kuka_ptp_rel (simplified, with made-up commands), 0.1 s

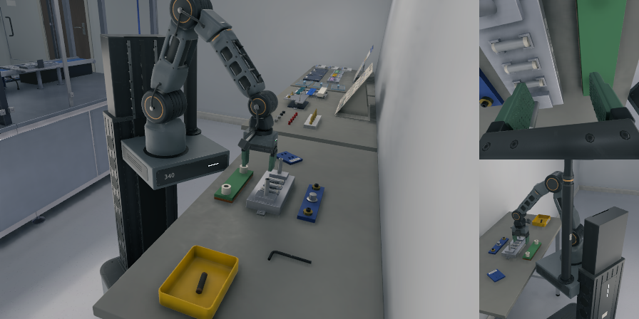R joints -26 14 126 0 40 83, 382 156 89, 1 0 -100, -84 -54 -1, 74. Torso joints 500. Base. Camera 1076 -477 520, -71 57 -41, 60 79 6

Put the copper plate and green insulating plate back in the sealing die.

PTP_REL {A1 -0.77, A2 -2.99, A3 3.91, A4 -0.01, A5 -0.92, A6 0.78}
